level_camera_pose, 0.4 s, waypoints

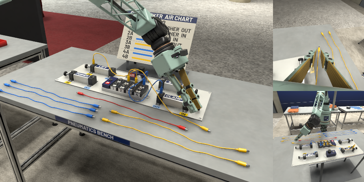R 244 479 742, 50 74 -44, -69 3 -72, 21. Camera 567, 1 49 87, 100 -3 0
R561620435550574456431503428021

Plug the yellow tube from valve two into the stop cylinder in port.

R558624436554571454435500424021
